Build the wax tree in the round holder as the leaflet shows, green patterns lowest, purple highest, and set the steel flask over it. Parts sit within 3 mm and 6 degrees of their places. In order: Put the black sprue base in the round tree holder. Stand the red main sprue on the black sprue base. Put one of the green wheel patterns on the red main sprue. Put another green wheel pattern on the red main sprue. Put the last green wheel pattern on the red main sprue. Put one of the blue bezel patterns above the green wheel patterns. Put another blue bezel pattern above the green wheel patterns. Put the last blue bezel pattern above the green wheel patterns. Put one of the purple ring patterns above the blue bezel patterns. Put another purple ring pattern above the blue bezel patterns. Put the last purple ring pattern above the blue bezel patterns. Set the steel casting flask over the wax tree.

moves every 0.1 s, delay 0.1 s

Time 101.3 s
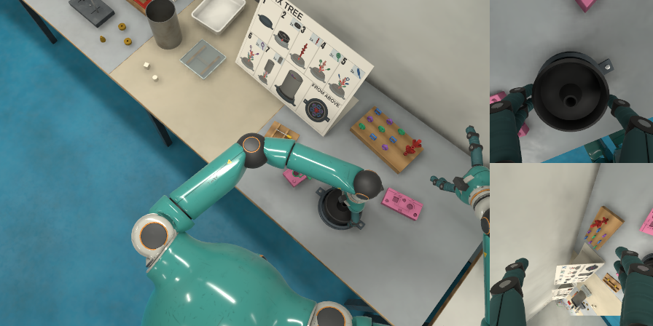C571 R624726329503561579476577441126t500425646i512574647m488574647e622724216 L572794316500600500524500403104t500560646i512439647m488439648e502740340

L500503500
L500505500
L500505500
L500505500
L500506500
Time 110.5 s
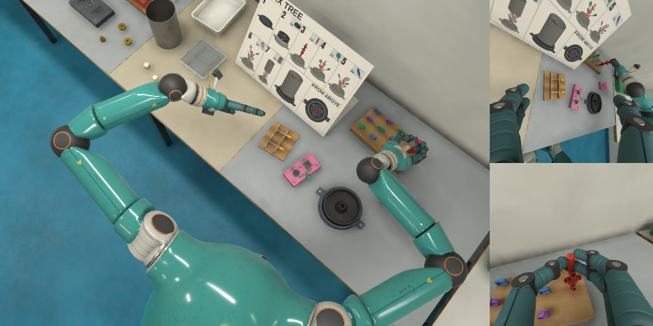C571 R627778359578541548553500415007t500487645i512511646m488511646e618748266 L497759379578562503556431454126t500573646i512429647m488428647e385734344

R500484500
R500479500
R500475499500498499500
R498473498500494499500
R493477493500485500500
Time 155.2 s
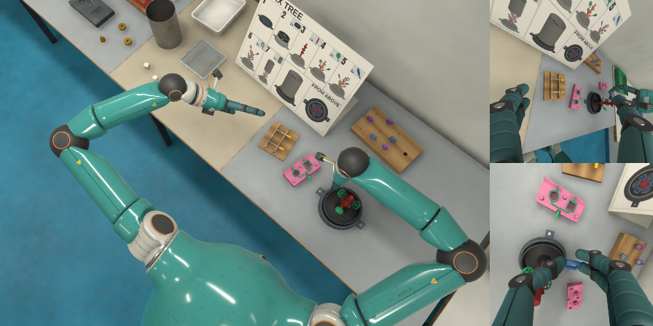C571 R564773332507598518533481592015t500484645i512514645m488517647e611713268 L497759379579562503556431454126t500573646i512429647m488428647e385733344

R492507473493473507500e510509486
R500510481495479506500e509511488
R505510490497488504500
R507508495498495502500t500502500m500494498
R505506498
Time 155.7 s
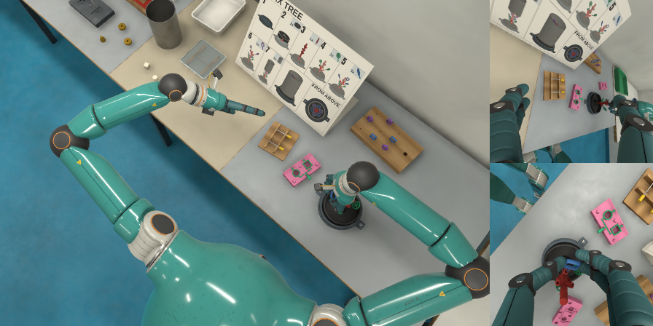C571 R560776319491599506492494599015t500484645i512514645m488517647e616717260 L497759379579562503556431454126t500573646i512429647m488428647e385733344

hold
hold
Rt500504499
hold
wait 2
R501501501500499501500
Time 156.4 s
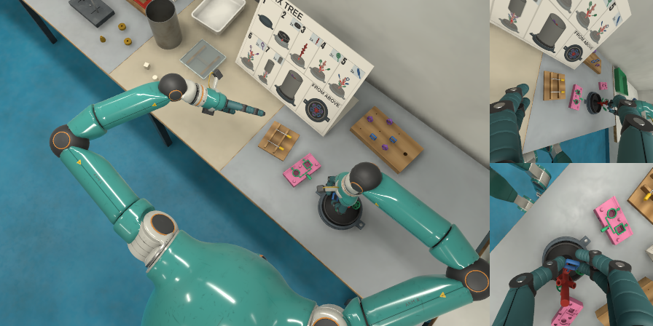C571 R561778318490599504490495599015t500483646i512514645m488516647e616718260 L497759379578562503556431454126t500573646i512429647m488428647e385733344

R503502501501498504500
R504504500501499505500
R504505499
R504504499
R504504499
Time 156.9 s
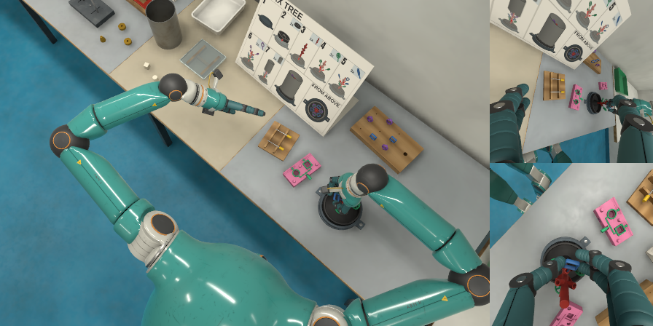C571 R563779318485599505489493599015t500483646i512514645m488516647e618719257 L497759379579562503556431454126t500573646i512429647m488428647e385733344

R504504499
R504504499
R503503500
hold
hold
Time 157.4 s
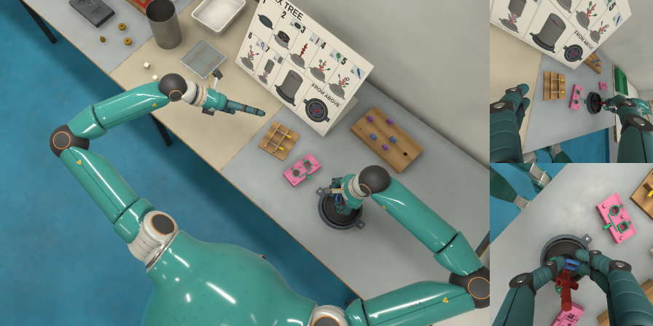C571 R565781317485599505489494599015t500483646i512514645m488516647e619720256 L497759379579562503556431454126t500573646i512429647m488428647e385733344

hold
Rt500502499m500497499
Rt500499500m500499500
Rt500498500i500502500m500502500
Rt500497500i500503500m500503500
Rt500497500m500503500
hold
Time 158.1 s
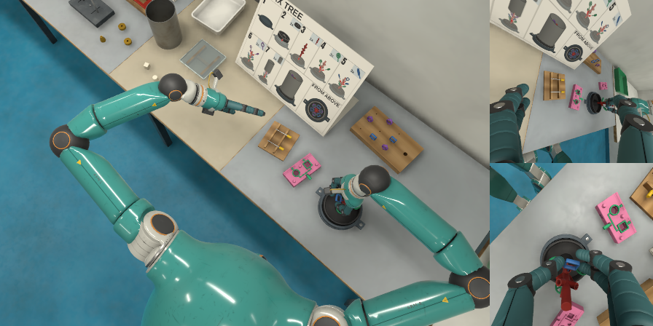C571 R565781318485599505489494599019t500481646i512515645m488518647e619720256 L497759379579562503556431454126t500573646i512429647m488428647e385733344

Ri500502501
Ri500502501
Ri500503501
hold
R498496500
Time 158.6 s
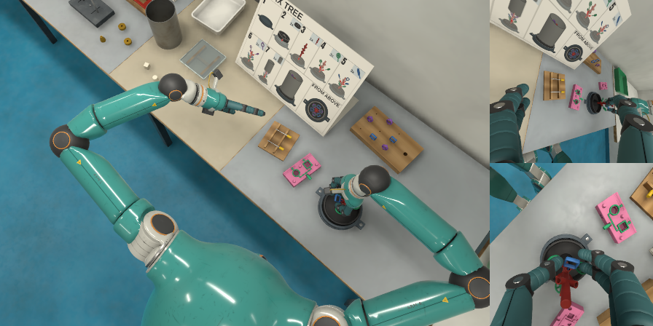C571 R565781318485599505489494599023t500479646i512518646m488520647e619721256 L497759379579562503556431454126t500573646i512429647m488428647e385733344

R494488501
R491481503501502499500
R491479505501508497500
R496482511503517495500e492485508
R504488518505528493500e491485509
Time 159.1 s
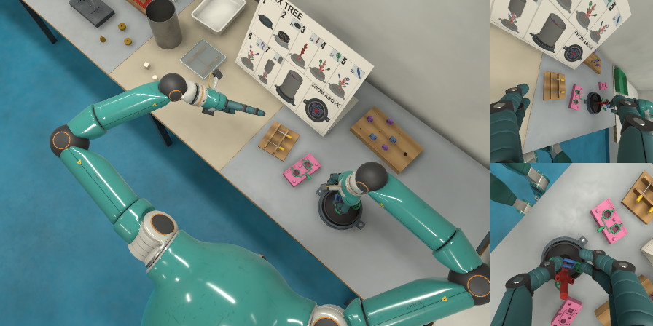C571 R562775319488599507494493600024t500479646i512520646m488520647e617717258 L497759379578562503556431454126t500573646i512429647m488428647e385733344

R512494525508535492500e490487511
R519499531510539492500
R523502534513541493500
R526504536516541494500
R527506537518540495500
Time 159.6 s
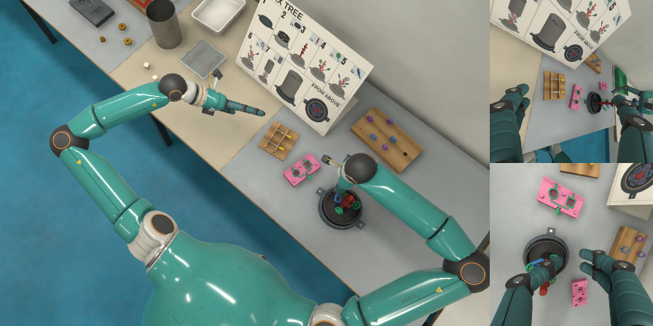C571 R569772333511597523552475582024t500479646i512520646m488520647e612712264 L497759379578562503556431454126t500573646i512429647m488428647e385733344

R528508538520539497500e492503517
R528509538523538498500
R528510537525536499500
R527512536527535501500
R526514535529533502500
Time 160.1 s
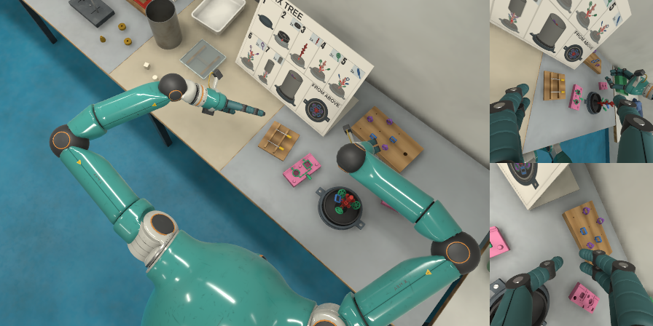C571 R585775354539583540586452515024t500479646i512520646m488520647e608715273 L497759379578562503556431454126t500573646i512429647m488428647e385733344

R523515531528529502500
R519516525526525502500
R514518518523520503500
R509520512520515502500
R505519506514509501500
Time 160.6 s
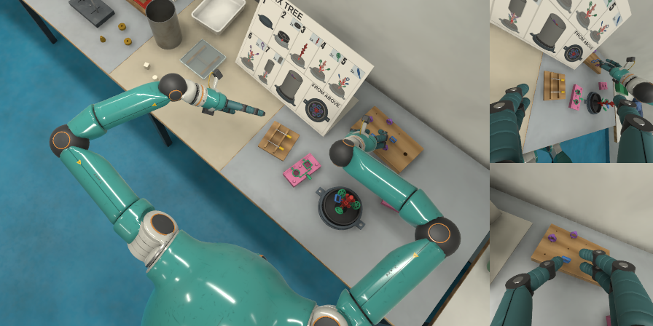C571 R596783369559563550579465450024t500479646i512520646m488520647e606727283 L497759379578562503556431454126t500573646i512429647m488428647e385733344

R502516502506504501500
R500510500
hold
hold
R500500500
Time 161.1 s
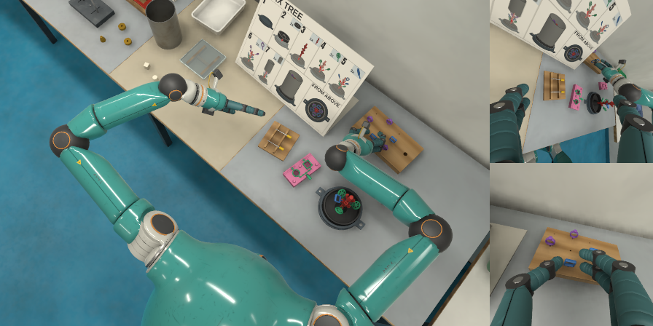C571 R598789371563557552575473440024t500479646i512520646m488520647e605733285 L497759379578562503556431454126t500573646i512429647m488428647e385733344

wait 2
R503506502
R506512503e499504502
R507515504e498504503
R506513505e499506502
R505511504
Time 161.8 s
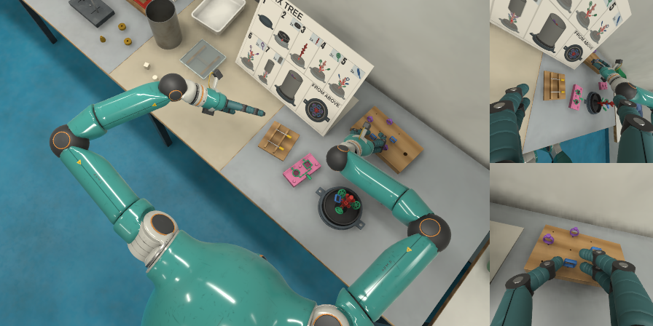C571 R600793372563557552575472440024t500479646i512520646m488520647e605734285 L497759379578562503556431454126t500573646i512429647m488428647e385733344

R504509503
hold
R501501501
hold
hold
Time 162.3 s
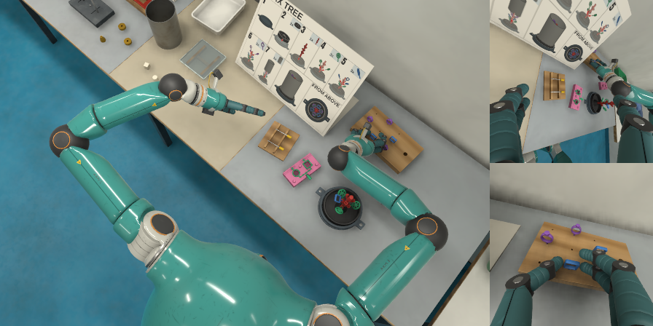C571 R601797373563557552575472440024t500479646i512520646m488520647e605736286 L497759379578562503556431454126t500573646i512429647m488428647e385733344

Rt500505500i500496500m500495500
Rt500506500i500495500
Rm500494500
Rt500502499i500499500m500498499
Rt500504498i500499499m500496498
hold
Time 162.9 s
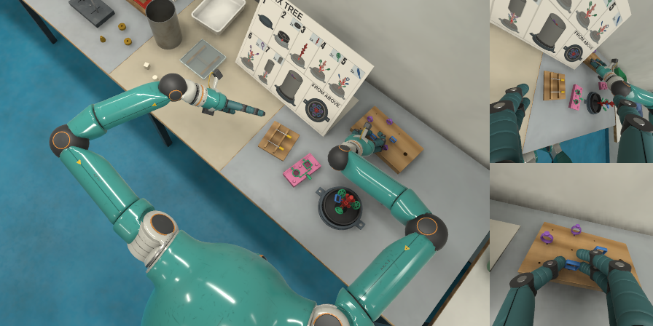C571 R602797373563557552575472440016t500483646i512515647m488517647e605736286 L497759379579562503556431454126t500573646i512429647m488428647e385733344

Rt500505498i500497499m500494498
hold
R500499500
R500496499
R500492499500500499500
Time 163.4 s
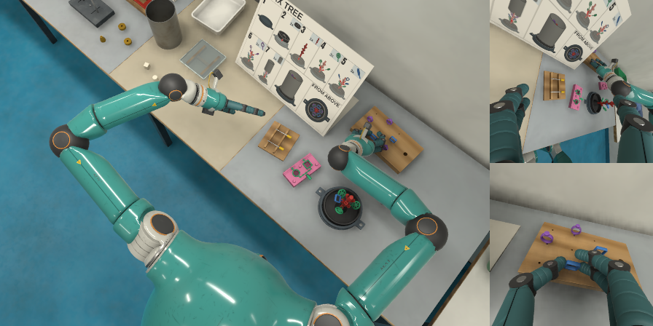C571 R602797373563557552575472440014t500484645i512513645m488517647e605736286 L497759379579562503556431454126t500573646i512429647m488428647e385733344

R499485500
R499479499500500501500
R498473496501503506500
R497469490503509512500
R493465476505517521500
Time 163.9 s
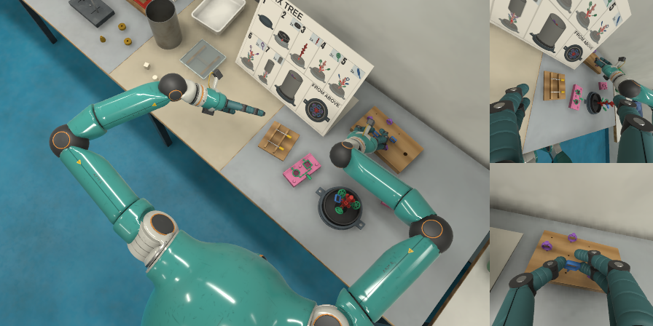C571 R601789373563558552575473439014t500484645i512513645m488517647e606732284 L497759379579562503556431454126t500573646i512429647m488428647e385733344

R488465461507524528500
R486469450507530531500e514482473 Le500500500
R485476444505533530500e513485473
R483481441504534528500e513487471
R483486440502535527500
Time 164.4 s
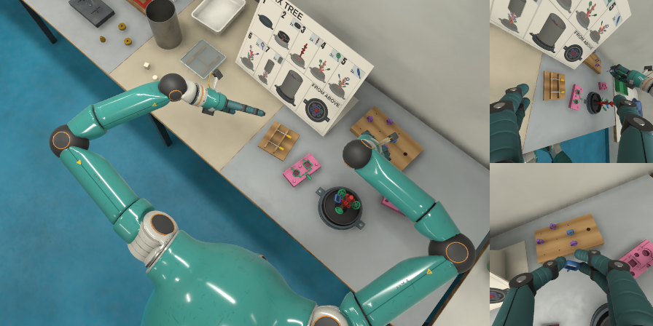C571 R596773354550578537548510413014t500484645i512513645m488517647e612723272 L497759379579562503556431454126t500573646i512429647m488428647e385733344

R483490440500537525500
R483496440497539523500
R482501441495541521500
R483506445494541519500e508497472
R485510455493538516500
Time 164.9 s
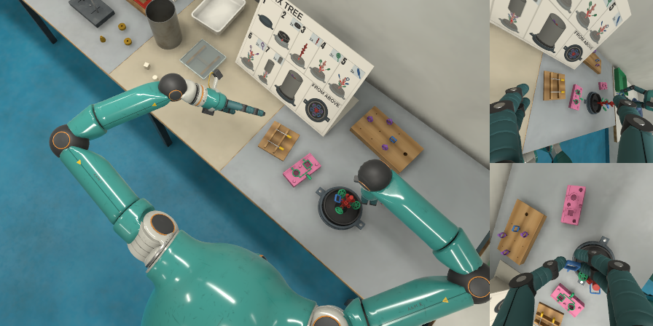C571 R586767322527595513476520405014t500484645i512512645m488517647e618720257 L497759379579562503556431454126t500573646i512429647m488428647e385733344

R487513467492534513500
R489517482492528510500
R492518494493521507500
R495515502495512504500
R497511506498505502500
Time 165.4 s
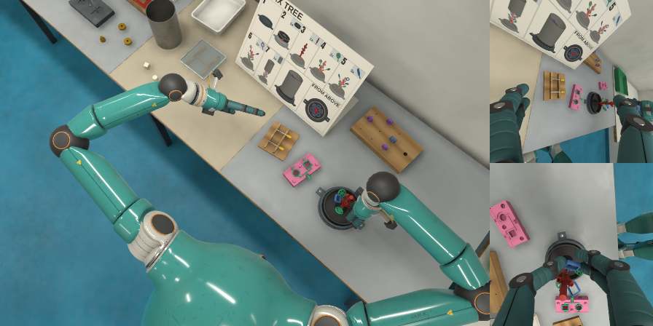C571 R578774303505599492423499436014t500484645i512513645m488517647e621722250 L497759379579562503556431454126t500573646i512429647m488428647e385733344

R498506505
hold
hold
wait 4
R500501500500499501500
R500503501499498502500
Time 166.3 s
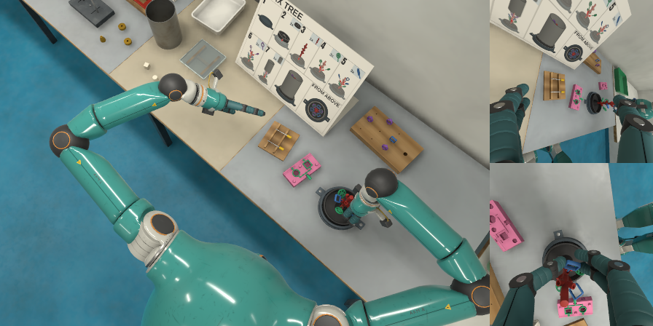C571 R577778305502599488419495442014t500484645i512513645m488517647e620723252 L497759379579562503556431454126t500573646i512429647m488428647e385733344

R501505503499498503500
R500505504
R499504504
R499504503
R499504503
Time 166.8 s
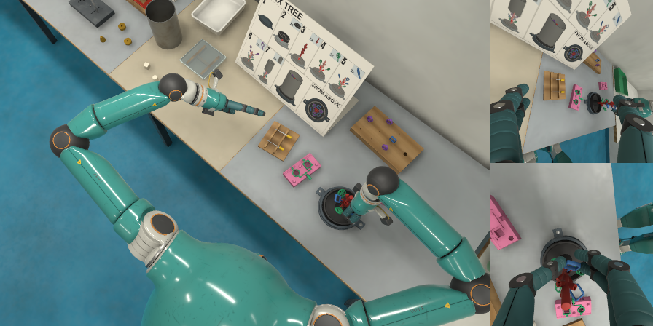C571 R577780306499599487420492440014t500484645i512513645m488517647e621724253 L497759379578562503556431454126t500573646i512429647m488428647e385733344

R499504504
R499504504
R499503502
hold
hold
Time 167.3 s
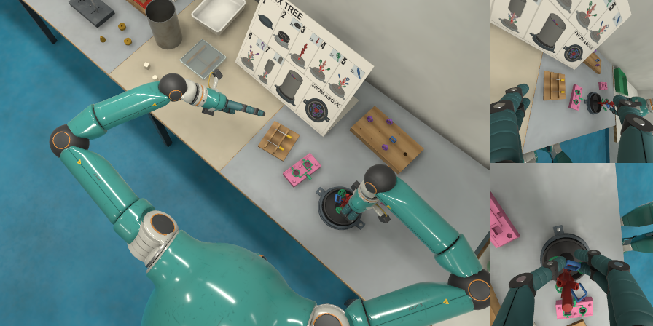C571 R576782308499599487420492440014t500484645i512513645m488517647e620725255 L497759379578562503556431454126t500573646i512429647m488428647e385733344

Rt500503499
Rt500501500m500498500
Rt500499500i500501500m500501500
Rt500498500i500502500m500502500
Rt500497500i500504500m500503500
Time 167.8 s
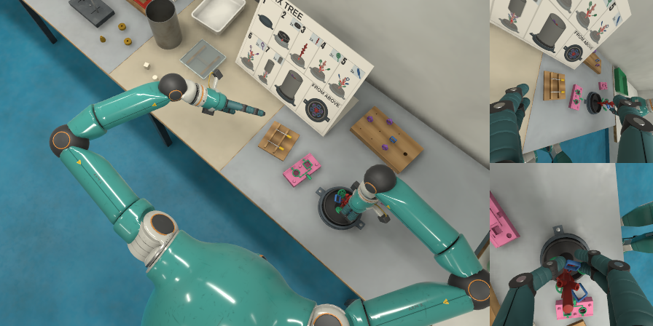C571 R576782308499599488420492440015t500483645i512513645m488518647e620725255 L497759379579562503556431454126t500573646i512429647m488428647e385733344

Ri500503500
Rt500498500i500503501m500501500
Ri500503501
Rt500499500i500503501
hold
R500499500t500499500i500502500
R501492497
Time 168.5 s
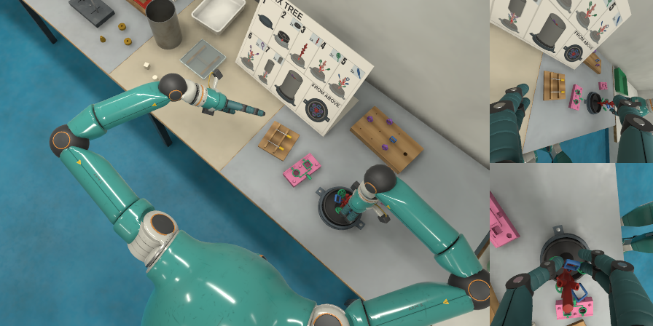C571 R576782308499599488420492440023t500480645i512518646m488520647e620725255 L497759379579562503556431454126t500573646i512429647m488428647e385733344

R503484493500499500500i500501500
R505479492502495499500
R506479497504488497500
R512484510506478493500e498491499
R518491524509469489500e497494505
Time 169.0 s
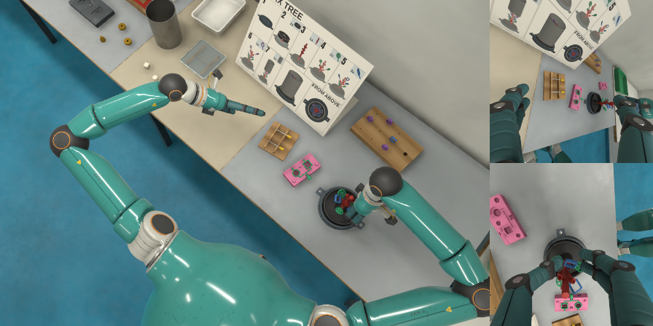C571 R578774306502600491426495433024t500479645i512519646m488520647e621722251 L497759379579562503556431454126t500573646i512429647m488428647e385733344

R523498537509463485500
R526502545508460482500
R528505551506459479500
R528507553504460477500
R529510555502461475500e494507520
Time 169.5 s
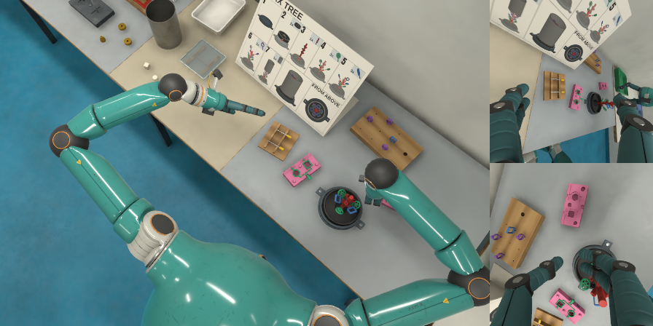C571 R591772326528595514485519403024t500479645i512519646m488520647e619723258 L497759379578562503556431454126t500573646i512429647m488428647e385733344

R529511554500463474500e494506518
R528512554498465471500e493507520
R527514552497466469500
R523516545496470470500
R519519536495475472500
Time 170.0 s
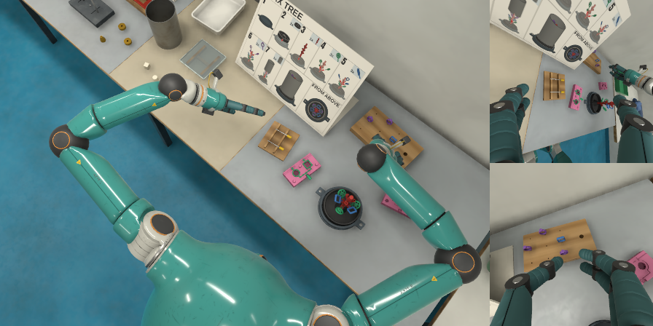C571 R607778355552576539556504417024t500479645i512519646m488520647e615727269 L497759379579562503556431454126t500573646i512429647m488428647e385733344

R514520526495480476500
R509523516496486481500
R504520507498492489500
R501515502
R500508500
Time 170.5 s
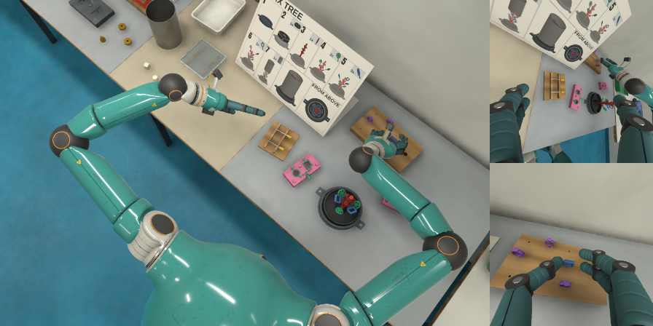C571 R614787368563558552575472440024t500479645i512519646m488520647e612733275 L497759379578562503556431454126t500573646i512429647m488428647e385733344

hold
hold
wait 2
R504506502
R507511504
R507514506500501500500
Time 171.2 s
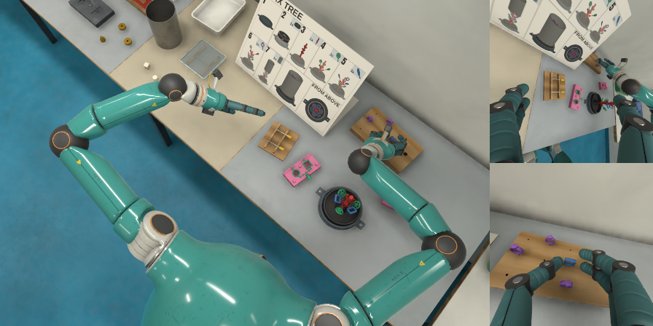C571 R614790368563557552575472440024t500479645i512519646m488520647e612735276 L497759379579562503556431454126t500573646i512429647m488428647e385733344

R506514506
R504511504
R504507503
R502504502
hold
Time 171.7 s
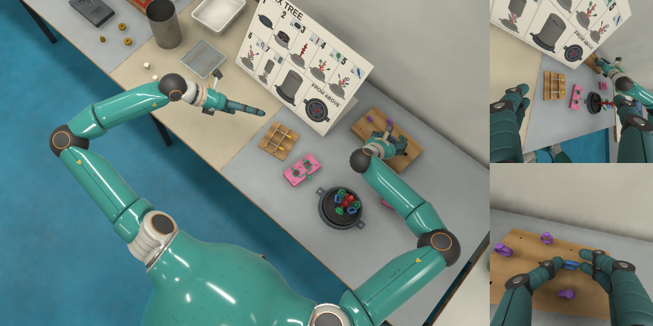C571 R617796371564557552574472440024t500479645i512519646m488520647e612739278 L497759379578562503556431454126t500573646i512429647m488428647e385733344

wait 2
Rt500505500i500496500m500494499
hold
Rt500505500i500496500
Rt500501500i500499500m500499500
Rt500503498i500499499m500497499
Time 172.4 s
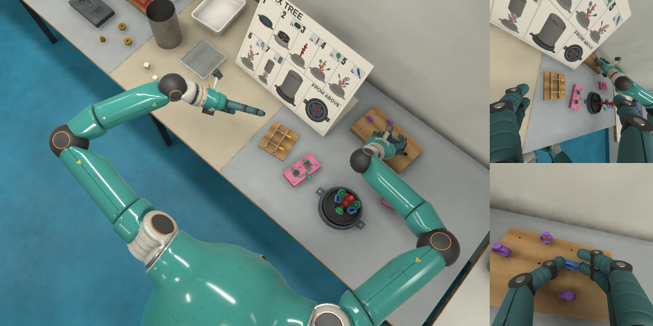C571 R617797371564557552575472440017t500482646i512516646m488517647e612739278 L497759379579562503556431454126t500573646i512429647m488428647e385733344

hold
Rt500505498i500498499m500495498
Rt500504499i500498500
hold
Rm500495499
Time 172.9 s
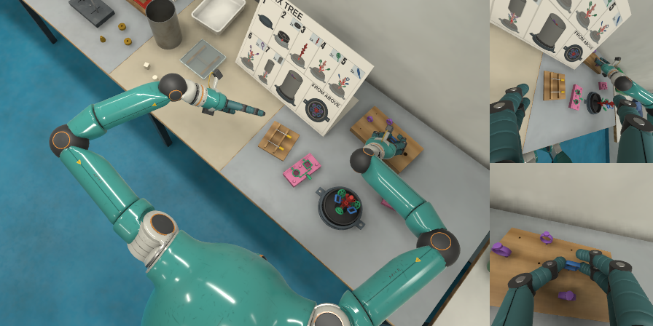C571 R617797371564557552575472440015t500483645i512515645m488517647e612739278 L497759379579562503556431454126t500573646i512429647m488428647e385733344

R499498499
R499495499501499501500e501494498
R499489500
R500482500
R499476498499500501500
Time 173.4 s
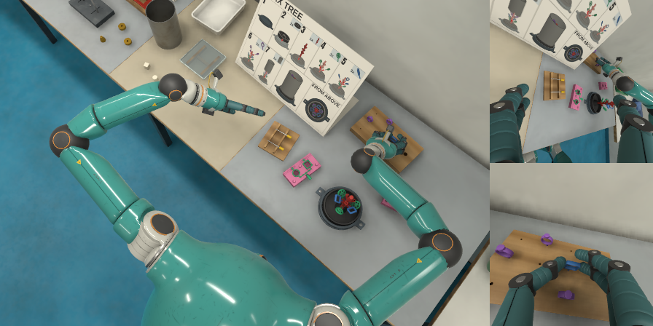C571 R617795371563557553575473440015t500484645i512513646m488517647e612737277 L497759379578562503556431454126t500573646i512429647m488428647e385733344

R496472495496500503500
R489470486492499507500
R479472473486498513500
R470476461482498517500
R465481455481498518500
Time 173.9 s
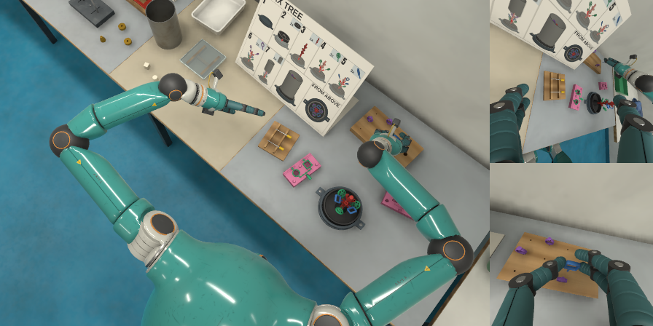C571 R612781364555569546579475444015t500484645i512513646m488517647e613727272 L497759379579562503556431454126t500573646i512429647m488428647e385733344

R463486453481497518500e503481483
R462489452481497519500
R464492453482497518500
R467496458484497517500
R472503465486498514500
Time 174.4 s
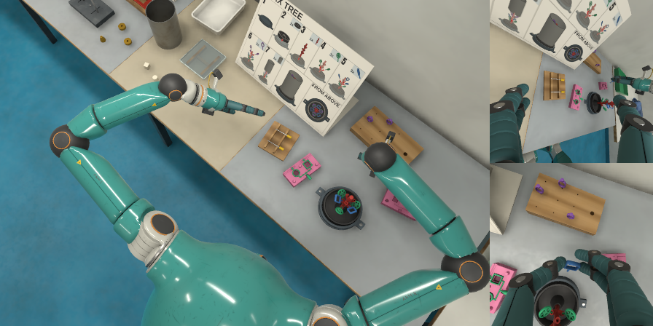C571 R592774339526594521588485455015t500484645i512513646m488517647e615719263 L497759379579562503556431454126t500573646i512429647m488428647e385733344

R478509472489499511500
R484511481493499507500
R490510488
R494508493
R498504497499500501500e500498499
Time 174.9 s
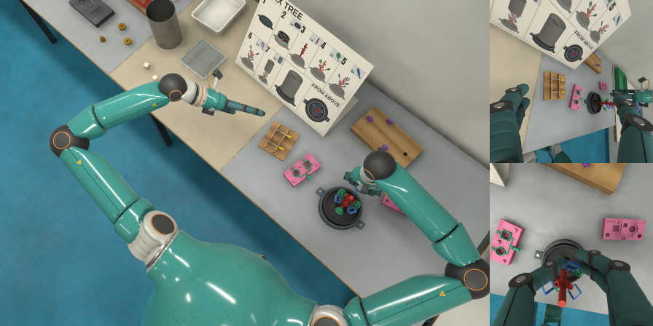C571 R581777326510599506591493459015t500484645i512513646m488517647e617720260 L497759379579562503556431454126t500573646i512429647m488428647e385733344

hold
Rm500494498
hold
hold
hold
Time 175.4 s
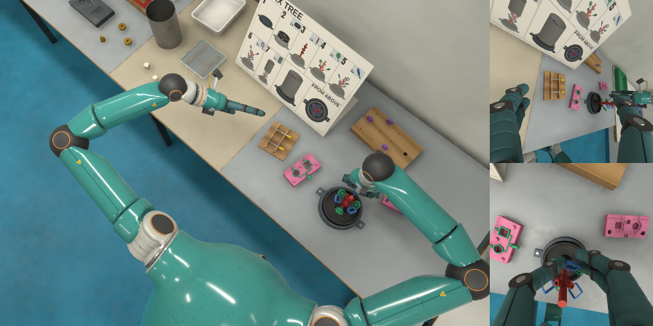C571 R581778325509599505591494459014t500484645i512513646m488517647e617720260 L497759379578562503556431454126t500573646i512429647m488428647e385733344

hold
R499501501499499499500
R497503501498498497500
R496504501497497497500
R496504500498498498500
R497504498499499499500
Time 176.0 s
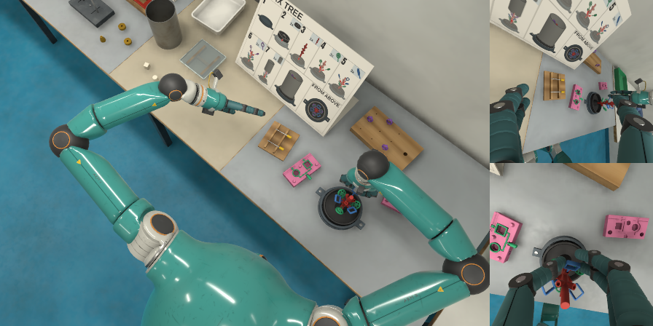C571 R579779325512599503592490463014t500484645i512513646m488517647e616720263 L497759379578562503556431454126t500573646i512429647m488428647e385733344

R498505497
R498505497
R497504497
R497503497
hold
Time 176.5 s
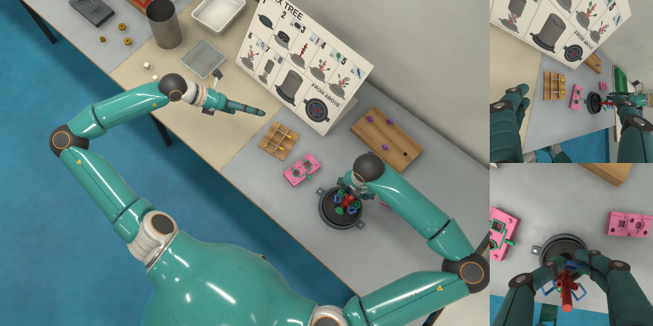C571 R578781323513599502592489463014t500484645i512513646m488517647e616721263 L497759379579562503556431454126t500573646i512429647m488428647e385733344

hold
hold
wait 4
Rt500501500m500497499
Rt500501500m500499500
Rt500499500i500502500m500502500
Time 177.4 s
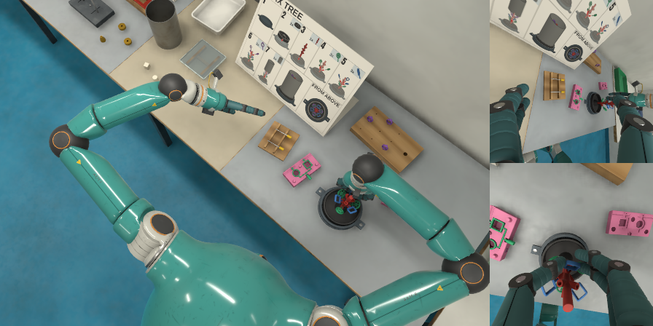C571 R578782323513599502592489463015t500483645i512513646m488517647e616721263 L497759379578562503556431454126t500573646i512429647m488428647e385733344

Rt500497500i500503500m500503500
Ri500504500m500503500
hold
Ri500503501m500501500
Rt500499500i500503501
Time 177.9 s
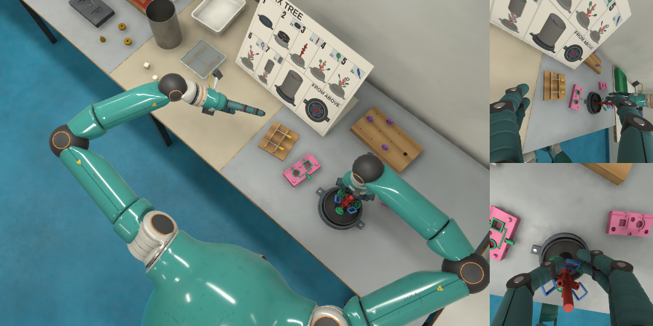C571 R578782323513599502592489463021t500481645i512516646m488520647e616721263 L497759379579562503556431454126t500573646i512429647m488428647e385733344

Rm500499500
Rt500499500
R501496502i500501500
R504488505
R507481509501500499500i500501500
R509478513503501497500
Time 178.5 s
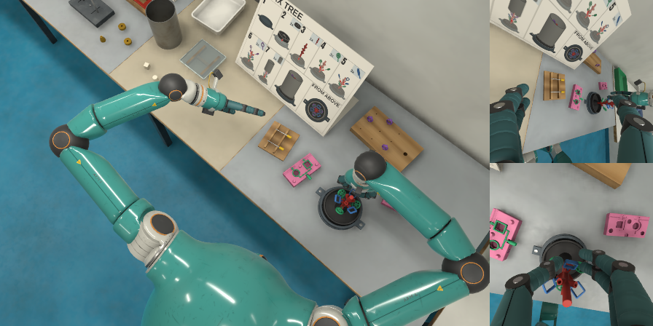C571 R579778325513599503592489463023t500479645i512519646m488520647e616720263 L497759379579562503556431454126t500573646i512429647m488428647e385733344

R510482523507502493500
R512489537511502489500
R514497548513503486500e487496522
R514502554515503485500
R514506557516503485500
